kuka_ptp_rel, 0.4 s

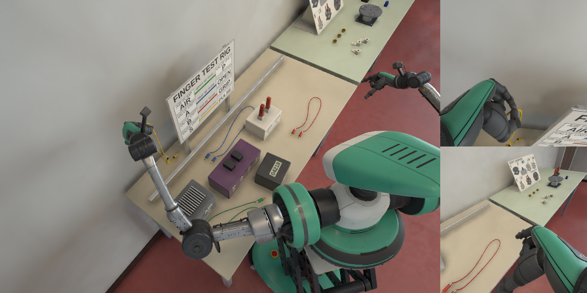R joints 46 82 -26 101 -90 58 -125, 553 -372 246, 17 60 -78, 90 -42 -13, 72, tips 15 -12 123, 16 105 124, 6 44 74, -10 40 67, -22 39 60. L joints -4 80 58 88 -106 79 -121, 465 612 425, 61 -37 -70, -53 -85 -1, 0, tips 18 -38 107, 19 -51 108, 7 -45 63, -10 -43 55, -22 -42 51. Torso joints 234. Base. Camera -164 454 1185, 53 -9 -85, -24 -97 -5

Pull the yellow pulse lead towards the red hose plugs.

R: GRIP(71.7)
L: PTP_REL {A1 4.30, A2 5.30, A3 2.64, A4 -1.90, A5 5.11, A6 4.36, A7 2.55}
L: GRIP(0.4)
